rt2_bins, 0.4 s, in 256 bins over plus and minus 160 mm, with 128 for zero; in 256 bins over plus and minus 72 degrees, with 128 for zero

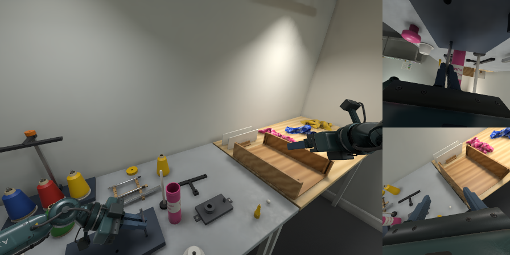R 484 -401 317, 79 0 -61, -1 -100 0, 80. L 432 119 93, 14 -83 -54, 99 16 0, 7. Base. Head -5 24. Camera 120 -8 559, 91 -8 -41, -9 -100 0

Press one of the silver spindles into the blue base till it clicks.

0 128 128 128 128 128 128 70 128 128 117 128 128 128 255 128 128 128 128 128
